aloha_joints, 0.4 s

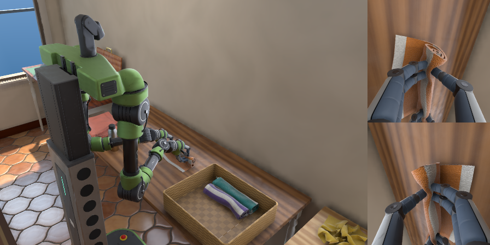R joints -31 -14 111 -53 -39 -125, 514 -74 859, 56 -1 -83, -83 1 -56, 6, tips 0 -12 144, 12 12 145, -12 10 147. L joints -29 -15 112 -51 -38 -127, 512 84 859, 55 0 -83, 83 0 55, 5, tips 0 12 144, 12 -10 146, -12 -11 145. Torso joints 629. Base. Camera -483 -1190 1920, 58 66 -48, 76 -65 1
[-0.508, -0.259, 1.961, -0.885, -0.657, -2.218, 0.04, 0.000, 0.012, 0.144, 0.012, -0.010, 0.146, -0.012, -0.011, 0.145, -0.537, -0.242, 1.946, -0.918, -0.682, -2.183, 0.05, 0.000, -0.012, 0.144, 0.012, 0.012, 0.145, -0.012, 0.010, 0.147, 0.629, 0.000, 0.000, 0.000]

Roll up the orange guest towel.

[-0.624, -0.379, 1.884, -1.594, -0.624, -1.515, 0.00, 0.000, -0.009, 0.133, 0.012, 0.008, 0.137, -0.012, 0.003, 0.139, -0.656, -0.364, 1.877, -1.578, -0.655, -1.528, 0.00, 0.000, 0.010, 0.133, 0.012, -0.003, 0.139, -0.012, -0.010, 0.138, 0.629, 0.000, 0.000, 0.000]
